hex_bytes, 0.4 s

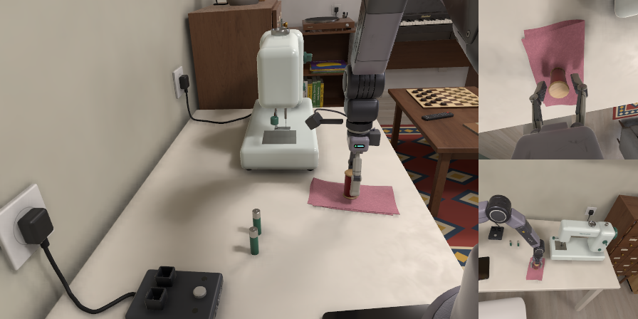R 201 369 600, -1 100 0, 18 1 98, 46. Camera 1156, -3 45 89, 100 7 0

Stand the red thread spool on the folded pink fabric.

8027FC67680080080057E
